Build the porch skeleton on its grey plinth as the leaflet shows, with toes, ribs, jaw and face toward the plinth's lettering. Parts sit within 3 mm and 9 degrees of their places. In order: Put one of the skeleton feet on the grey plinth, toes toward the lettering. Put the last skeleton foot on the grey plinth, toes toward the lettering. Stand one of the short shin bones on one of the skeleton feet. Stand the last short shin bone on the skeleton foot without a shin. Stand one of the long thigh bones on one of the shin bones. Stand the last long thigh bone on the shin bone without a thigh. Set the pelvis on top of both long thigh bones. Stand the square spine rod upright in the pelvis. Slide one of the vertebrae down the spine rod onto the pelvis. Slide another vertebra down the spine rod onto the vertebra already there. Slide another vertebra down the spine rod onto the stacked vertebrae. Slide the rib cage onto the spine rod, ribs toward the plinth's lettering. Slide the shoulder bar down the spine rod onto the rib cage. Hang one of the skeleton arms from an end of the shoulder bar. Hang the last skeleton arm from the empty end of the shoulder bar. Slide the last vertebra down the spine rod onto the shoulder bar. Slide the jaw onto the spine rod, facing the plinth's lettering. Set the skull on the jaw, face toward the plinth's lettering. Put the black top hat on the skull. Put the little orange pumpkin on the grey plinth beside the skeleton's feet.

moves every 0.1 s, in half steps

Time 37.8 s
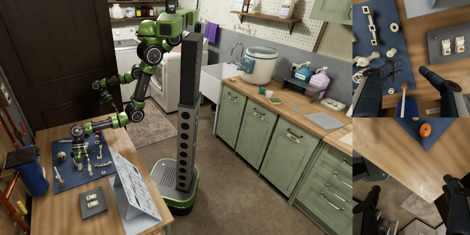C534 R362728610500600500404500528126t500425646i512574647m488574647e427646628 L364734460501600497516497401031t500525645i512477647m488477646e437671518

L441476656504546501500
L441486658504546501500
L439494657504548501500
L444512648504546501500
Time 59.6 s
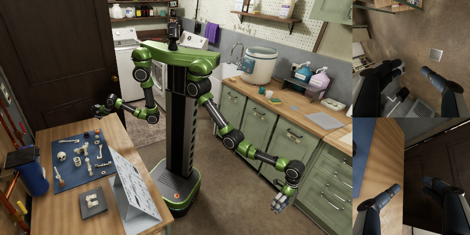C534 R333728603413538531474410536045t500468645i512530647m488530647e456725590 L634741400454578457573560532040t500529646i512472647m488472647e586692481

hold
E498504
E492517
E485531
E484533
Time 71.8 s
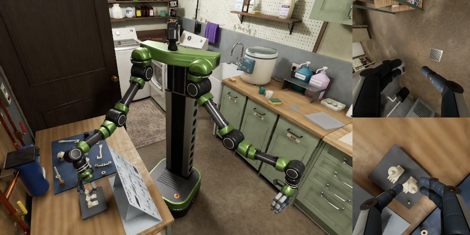C534 R379746426489598481404494526033t500474645i512525646m488524646e405683519 L634741400454578457573560532040t500529646i512472647m488472647e586692481

R500470506498498502500t500498500i500502500m500502500
R498444512494490510500
R490424518486478520500
R478420520477460535500
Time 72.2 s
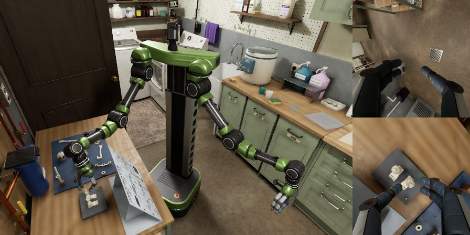C534 R378737427484596475402489519037t500473645i512526646m488526646e407687522 L634741400454578457573560532040t500529646i512472647m488472647e586692481

R464424521469444549500
R458432521467430559500
R458436521467422565500
R466440523472416569500
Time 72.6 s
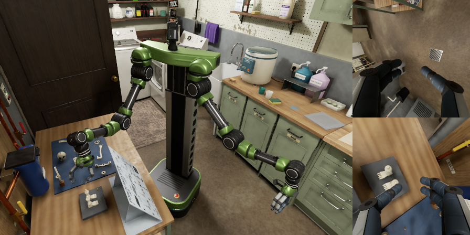C534 R371725430470580449411457486037t500472645i512527646m488526646e409696529 L634741400454578457573561532040t500529646i512472647m488472647e586692481

R475444525476414569500
R485448528482412568500
R493454532488410568500
R499462538495408568500
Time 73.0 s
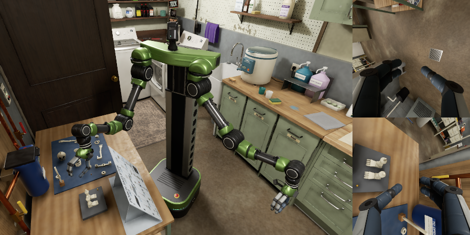C534 R368716433474562426450426455037t500472645i512527646m488526646e411703536 L634741400454578457573561532040t500529646i512472647m488472647e586692481

R503472544501408566500
R505484552507408566500
R507494558513408564500
R505508568519408564500
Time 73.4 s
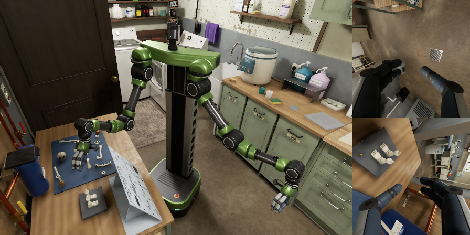C534 R370714441493559419509420441037t500472645i512527646m488526646e412708541 L634741400454578457573561532040t500529646i512472647m488472647e586692481

R502516574527408561500
R496528584535408559500
R488534590541410557500
R480542600547412555500
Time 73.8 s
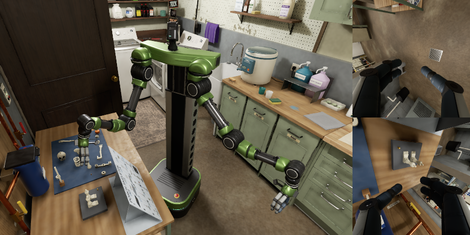C534 R369719455510574434563444447037t500472645i512527646m488526646e413711546 L634741400454578457573561532040t500529646i512472647m488472647e586692481

R472546609553414553500
R463546615561416549500
R455546619567420545500
R449546615567428541500
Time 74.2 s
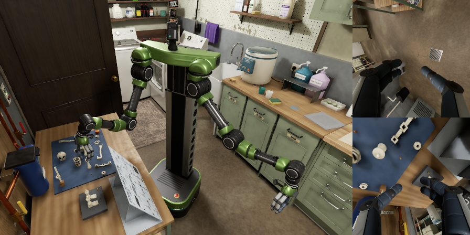C534 R363727474510594468594480472037t500472645i512527646m488526646e414713550 L634741400454578457573561532040t500529646i512472647m488472647e586692481

R448550607565438535500
R456548581551454525500
R467542555536470517500
R483528530520484510500
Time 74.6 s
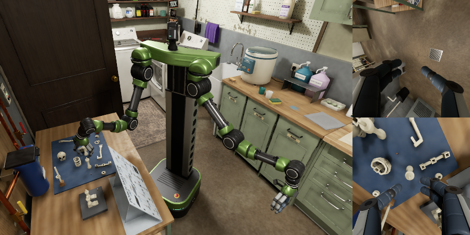C534 R356735488501600498600499495037t500472645i512527646m488526646e416715553 L634741400454578457573560532040t500529646i512472647m488472647e586692481

R492514514
hold
hold
hold
R498504502
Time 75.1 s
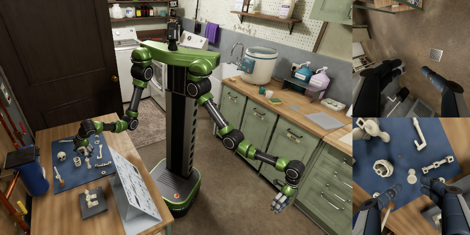C534 R355736488500600500600500497037t500472645i512527646m488526646e416716554 L634741400454578457573560532040t500529646i512472647m488472647e586692481

R498512502
R500524502
R500534502500500498500
R500540502
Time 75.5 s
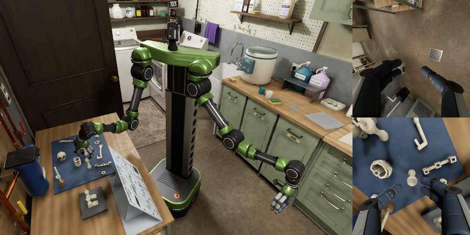C534 R355740488500600500600500497037t500472645i512527646m488526646e417716555 L634741400454578457573560532040t500529646i512472647m488472647e586692481

R500542502t500503500i500497500m500496500
R500536502t500511500i500489500m500488500
R500526502
Rt500511500i500489500m500489500
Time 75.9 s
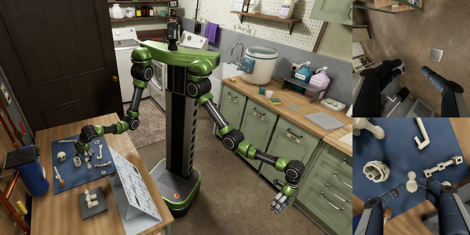C534 R355745488501600500600499497020t500481645i512518646m488518647e418717556 L634741400454578457573560532040t500529646i512472647m488472647e586692481

Rt500502499i500498499m500498499
Rt500509496i500494497m500493497
Rt500517492i500487495m500486494
Rt500521490i500485494m500484493
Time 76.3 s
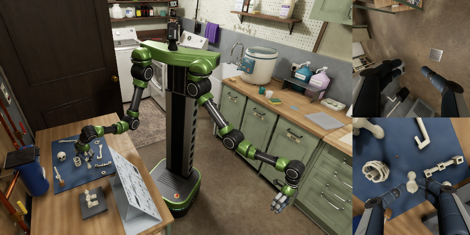C534 R355746488501600500600499497016t500483644i512517646m488516646e418717556 L634741400454578457573560532040t500529646i512472647m488472647e586692481

Ri500484494m500483493
hold
Rt500519492
R498494502
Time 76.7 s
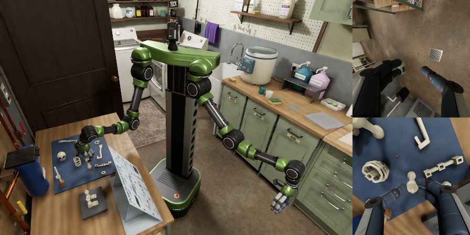C534 R355746488501600500600499497016t500484644i512517645m488516646e418717556 L634741400454578457573561532040t500529646i512472647m488472647e586692481

R498486502
R498472502
R500462502
R500462502
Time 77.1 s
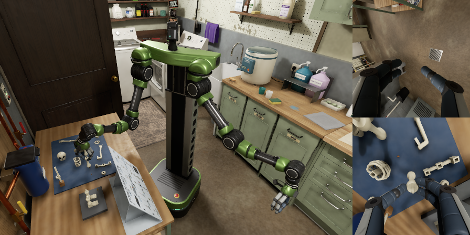C534 R355742488501600500600499497016t500484644i512517645m488516646e417717555 L634741400454578457573560532040t500529646i512472647m488472647e586692481

R500468502
hold
hold
hold
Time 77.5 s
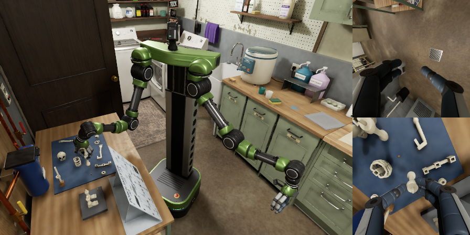C534 R355739488501600500600499497016t500484644i512517645m488516646e416716554 L634741400454578457573560532040t500529646i512472647m488472647e586692481

hold
R500490490500498500500
R499482472500494500500
R503464440500486500500
R506450408500480500500
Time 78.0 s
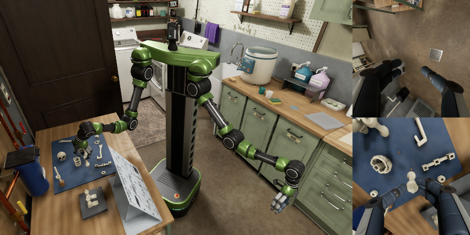C534 R355736484501600500600499500016t500484644i512517645m488516646e415714551 L634741401454578457573560532040t500529646i512472647m488472647e586692481

R511438382500472500500
R517432364500466498500
R525432355500462498500
R531432351498460498500
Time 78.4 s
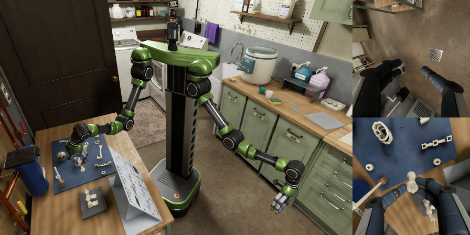C534 R358726462501600501598499517016t500484644i512517645m488516646e411703535 L634741400454578457573560532040t500529646i512472647m488472647e586692481

R539438351498456498500
R547442351498454498500
R561452353498450498500
R575464358498446498500
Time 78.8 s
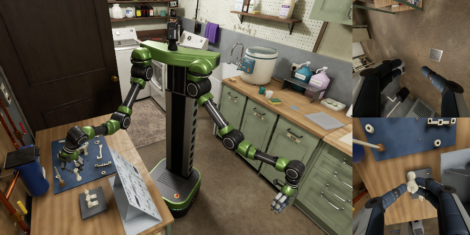C534 R365717437502600502591497542016t500484644i512517645m488516646e411687520 L634741400454578457573560532040t500529646i512472647m488472647e586692481

R585486374498444498500
R588506394498446498500
R576522426498456500500
R557528457498468500500
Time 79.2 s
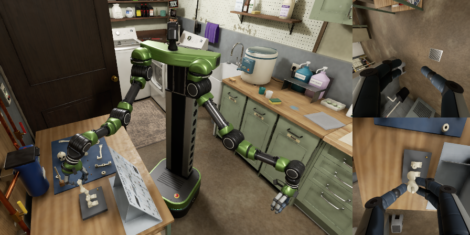C534 R379716418502600503574496567016t500484644i512517645m488516646e416674510 L634741400454578457573560532040t500529646i512472647m488472647e586692481

R534524481
hold
hold
hold
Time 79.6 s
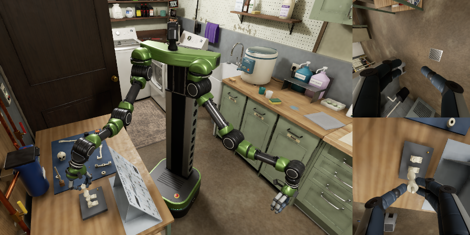C534 R383719415502600503569497573016t500484644i512517645m488516646e417674509 L634741400454578457573560532040t500529646i512472647m488472647e586692481

hold
hold
R498504504500500498500
R498508504
R498510504t500518493i500484494m500482493
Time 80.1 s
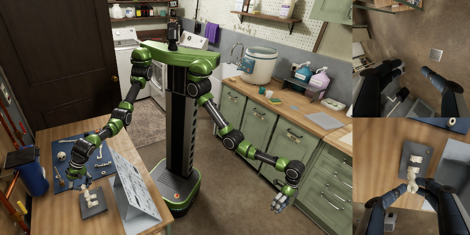C534 R383720415502600503569496573016t500484644i512517645m488516646e417674509 L634741400454578457573561532040t500529646i512472647m488472647e586692481

R500508504
R500506504
R500506504
R500508504
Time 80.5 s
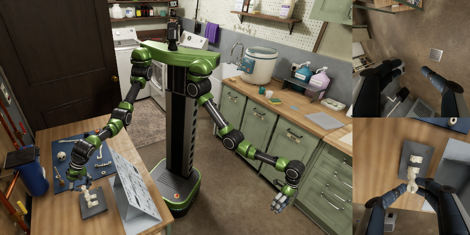C534 R383722415503600503569496573016t500483644i512516645m488516646e417674509 L634741400454578457573560532040t500529646i512472647m488472647e586692481

R498508504
R498510504
R498512504
R500514504
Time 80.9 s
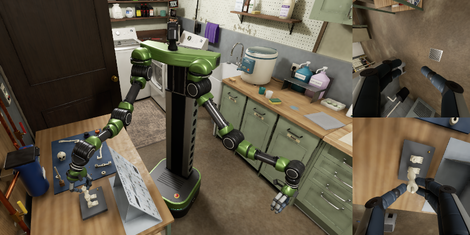C534 R383724415503600503569496573016t500483644i512516645m488516646e417675510 L634741400454578457573560532040t500529646i512472647m488472647e586692481

R500512504
R500508504
hold
hold
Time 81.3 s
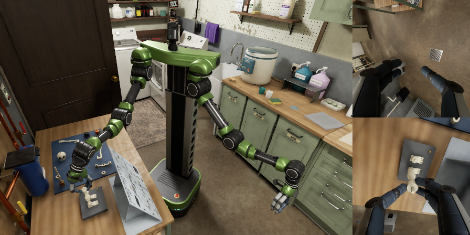C534 R383725415503600503569496573016t500483644i512516645m488516646e417675510 L634741401454578457573561532040t500529646i512472647m488472647e586692481

hold
R500498502
hold
hold
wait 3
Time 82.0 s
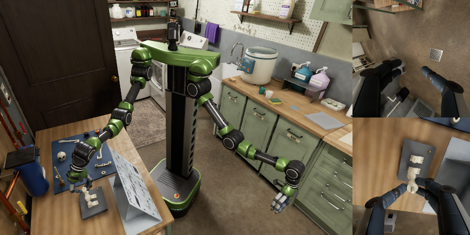C534 R383725415503600503569496573016t500483644i512516645m488516646e417674509 L634741400454578457573560532040t500529646i512472647m488472647e586692481

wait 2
Rt500513495i500489496m500488495
Rt500504499i500497499m500496499
Rt500499500i500501500m500501500
Rt500498500i500502500m500502500
Rt500497500i500503500m500503500
Rt500496500i500504500m500505500
Rt500491500i500508500m500510500
Rt500493501i500507501m500508500
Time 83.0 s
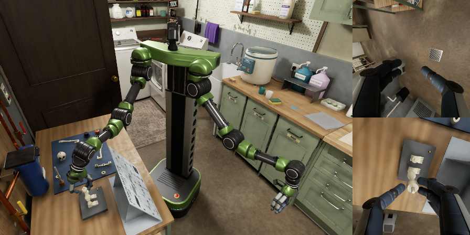C534 R383725415503600503569496573027t500478644i512522646m488522646e417675509 L634741400454578457573560532040t500529646i512472647m488472647e586692481

Rm500505500
Rt500498501
R500494504
R504486502t500499500
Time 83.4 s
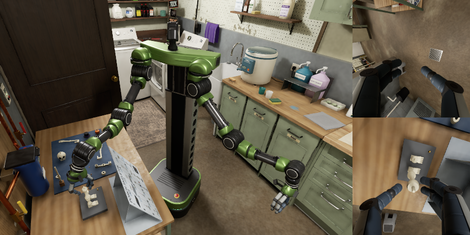C534 R383725415503600503569496573037t500472645i512527647m488527646e417675509 L634741400454578457573560532040t500529646i512472647m488472647e586692481

R506472506
R504446520500504500500
R495428544500510500500
R474436585500520500500
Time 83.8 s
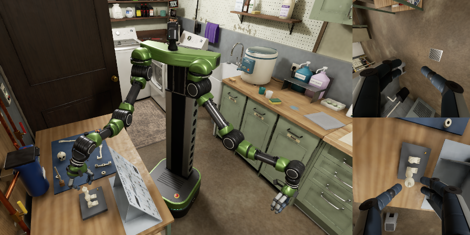C534 R384716418502600503571496570038t500472645i512527647m488527646e418677511 L634742400454578457573561532040t500529646i512472647m488472647e586692481

R453458621500528500500t500501500
R437482647500534500500
R431496658500536502500
R430504662500536502500
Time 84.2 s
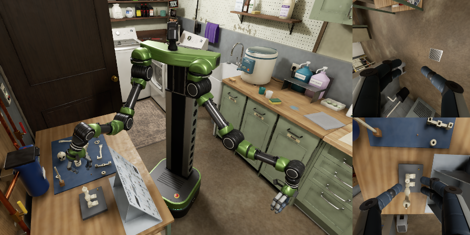C534 R374713441502600501583498556037t500473645i512527647m488527646e415692522 L634741401454578457573561532040t500529646i512472647m488472647e586692481

R430510664502536502500
R428514664502536500500
R428516662502538500500
R428520662502538500500
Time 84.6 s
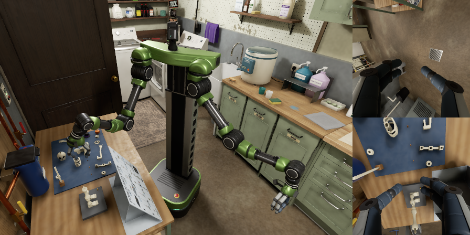C534 R362715467502600500593498538037t500473645i512527647m488527646e412704536 L634741400454578457573561532040t500529646i512472647m488472647e586692481

R428522662502538502500
R428524662502536502500
R429528660500536502500
R429532660500536500500
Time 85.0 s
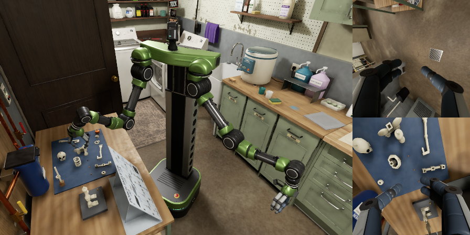C534 R350719493501600500598499518037t500473645i512527647m488527646e410712551 L634741400454578457573561532040t500529646i512472647m488472647e586692481

R431540656500536500500
R437556641502532502500
R447570621502528502500
R466574583
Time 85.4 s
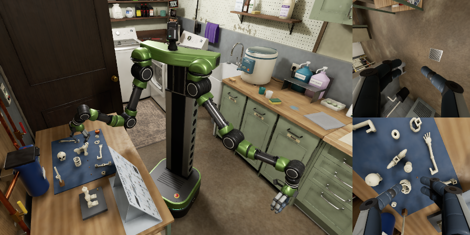C534 R340729516501600500600499500037t500473645i512527647m488527646e411718564 L634741401454578457573561532040t500529646i512472647m488472647e586692481

R481566546500510500500
R492544518
hold
R500508504
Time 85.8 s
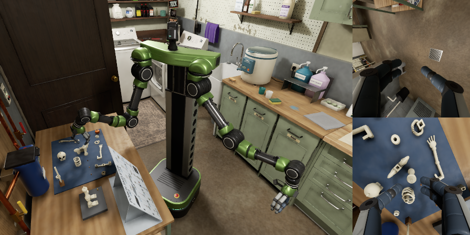C534 R339736519501600500600499497037t500473645i512527647m488527646e414720568 L634741400454578457573560532040t500529646i512472647m488472647e586692481

hold
hold
R498500502
R498506502
R498512502500500502500
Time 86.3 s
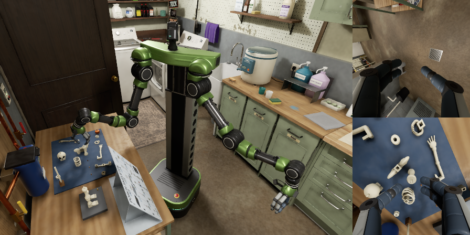C534 R339736519501600500600499497037t500473645i512527647m488527646e414720568 L634741400454578457573560532040t500529646i512472647m488472647e586692481

R498524502
R498534502
R500540502
R500542502t500504500i500496500m500496500
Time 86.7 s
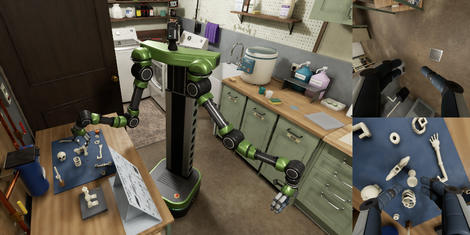C534 R338741519500600500600500497037t500473645i512527647m488527646e416721570 L634741400454578457573560532040t500529646i512472647m488472647e586692481

R500536502t500511500i500488500m500489500
R500526502t500511500i500488500m500489500
Rt500510500i500489500m500489500
Rt500505498i500496498m500496499
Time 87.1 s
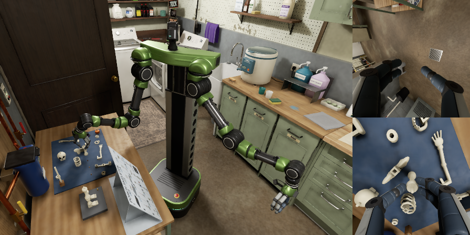C534 R338746519500600500600500497019t500482646i512517647m488518647e417722571 L634741400454578457573560532040t500529646i512472647m488472647e586692481

Rt500512494i500491496m500491496
Rt500520489i500485493m500485493
Rt500521490i500484493m500484493
Ri500483494m500483494
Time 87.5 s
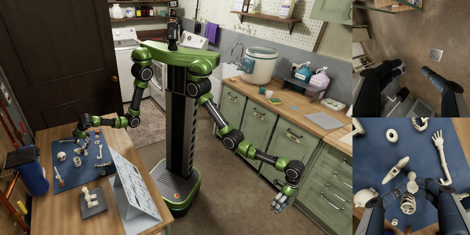C534 R339746519500600500600500497016t500484644i512516646m488517646e417722571 L634741400454578457573560532040t500529646i512472647m488472647e586692481

hold
hold
R498494502i500483493m500483493
R498486502
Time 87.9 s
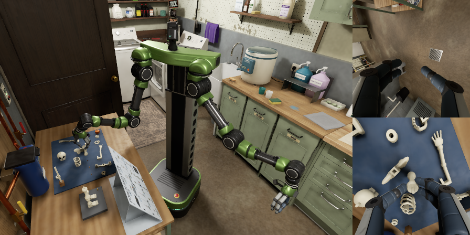C534 R339746519500600500600500497016t500484644i512516646m488517646e417722571 L634741400454578457573560532040t500529646i512472647m488472647e586692481

R498472502
R498462502
R500462502
R500470502
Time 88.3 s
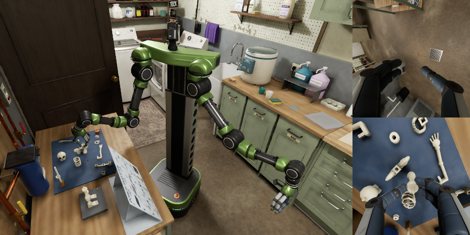C534 R338740519500600500600500497015t500484644i512516646m488517646e416721570 L634741400454578457573560532040t500529646i512472647m488472647e586692481

R500482502
hold
hold
hold
R502488496
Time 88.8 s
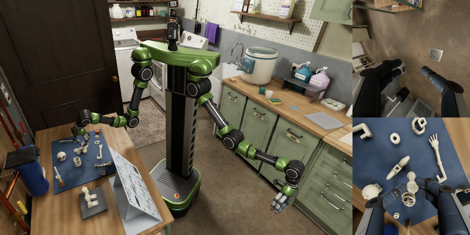C534 R338739519500600500600500497015t500484644i512516646m488517646e415721569 L634741400454578457573560532040t500529646i512472647m488472647e586692481

R506476486500498500500
R517458460500496500500
R530446431500494500500
R542440401500490498500
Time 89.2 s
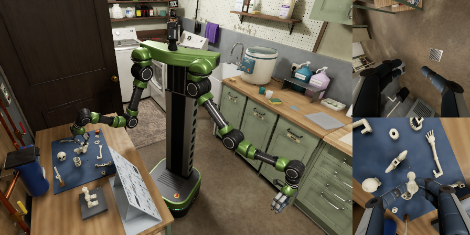C534 R341733513500600500600500499015t500484644i512516646m488517646e413719565 L634741401454578457573560532040t500529646i512472647m488472647e586692481

R549438381500488498500
R555442371500488496500
R557444367500488498500
R559450363500488498500
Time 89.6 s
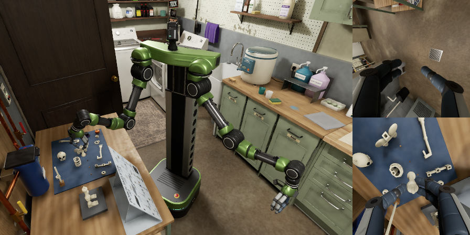C534 R349723492501600500600499506015t500484644i512516646m488517646e411713552 L634741400454578457573560532040t500529646i512472647m488472647e586692481

R559454361500486498500
R559460361500486498500
R561464359500486496500
R561468359498486496500
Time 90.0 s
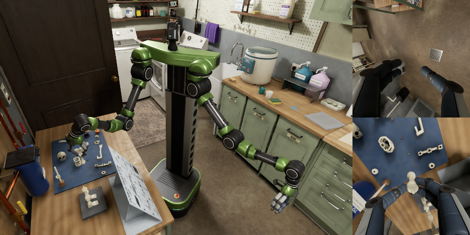C534 R359717469502600502599498513015t500484644i512516646m488517646e411704536 L634741400454578457573560532040t500529646i512472647m488472647e586692481

R561472357498488498500
R561480357498486498500t500518492m500482493
R561488359498486498500
R557502369498488498500
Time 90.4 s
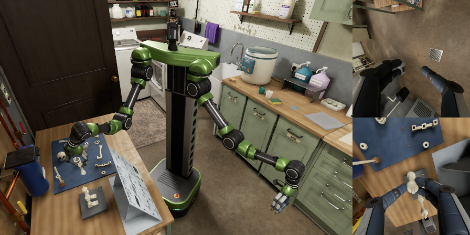C534 R370713444503600502598496521015t500484644i512516646m488517646e414690521 L634741400454578457573560532040t500529646i512472647m488472647e586692481

R551518383498490498500
R538532415498492498500
R523536445
R509528476
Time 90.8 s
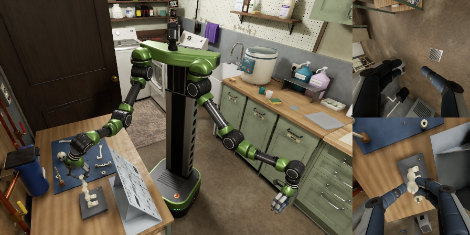C534 R377717427504600502596495526015t500484644i512516646m488517646e416679512 L634742400454578457573560532040t500529646i512472647m488472647e586692481

hold
hold
hold
hold
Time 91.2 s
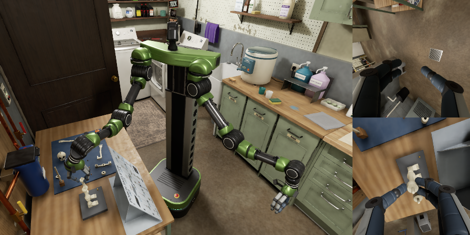C534 R377719426504600502596495526015t500484644i512516646m488517646e416678512 L634741400454578457573561532040t500529646i512472647m488472647e586692481

hold
R500502504498500502500
R500506504
R500508504
R498506504498500500500
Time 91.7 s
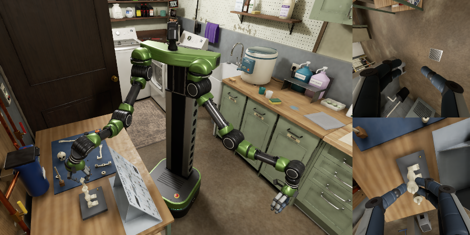C534 R377720426504600501596496526015t500484644i512516646m488517646e417679512 L634741400454578457573560532040t500529646i512472647m488472647e586692481

R498506504
R498506504
R500508504
R500510504
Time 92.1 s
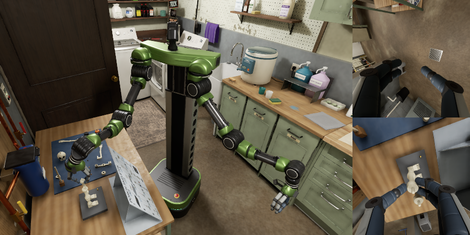C534 R377722426504600500596496526015t500484644i512516646m488517646e417680513 L634741400454578457573560532040t500529646i512472647m488472647e586692481

R500510504
R500512502
R500512502
R500514504
